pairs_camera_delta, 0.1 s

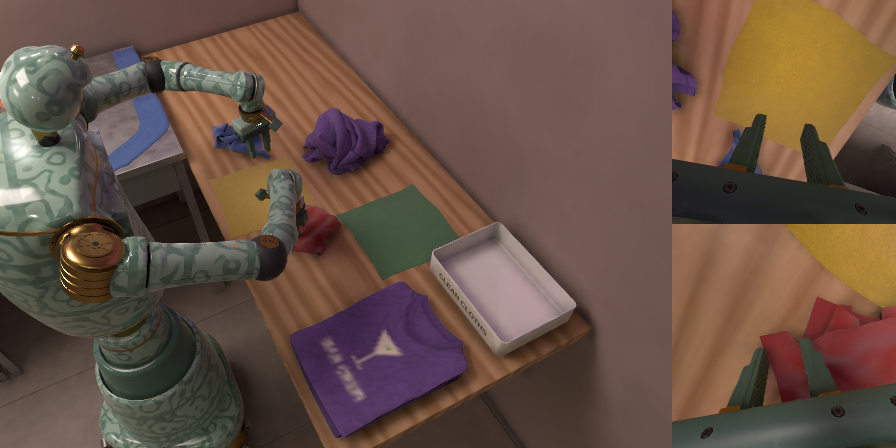R -117 38 1482, 5 64 77, 29 -74 60, 34. L -214 -209 1518, 4 64 77, -79 49 -37, 37. Base. Camera 1984, -3 -64 -77

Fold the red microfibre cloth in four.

R: position x=+1 y=+8 z=+10 rotation rx=+0.1 ry=+0.1 rz=-0.1 | L: position x=+0 y=+0 z=+0 | base forward=+0 left=+0 turn_left=+0.0
